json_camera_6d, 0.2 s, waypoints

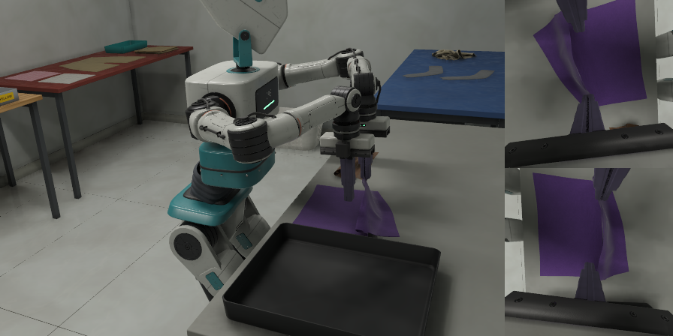R 253 72 1329, 10 93 35, 89 7 -46, 0. L 325 16 1453, 10 93 35, -89 -7 45, 2. Base. Camera 661, -4 -92 -38
{"right": {"position": [0.253, 0.072, 1.329], "rotation": [0.453, -0.358, 0.817, 0.886, 0.075, -0.458], "gripper": 0.000}, "left": {"position": [0.325, 0.016, 1.453], "rotation": [-0.445, 0.356, -0.822, -0.890, -0.072, 0.451], "gripper": 0.002}, "base": [0.000, 0.000, 0.000]}

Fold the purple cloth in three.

{"right": {"position": [0.250, 0.072, 1.330], "rotation": [0.453, -0.359, 0.816, 0.886, 0.084, -0.455], "gripper": 0.000}, "left": {"position": [0.322, 0.017, 1.456], "rotation": [-0.445, 0.355, -0.822, -0.891, -0.081, 0.448], "gripper": 0.001}, "base": [0.000, 0.000, 0.000]}
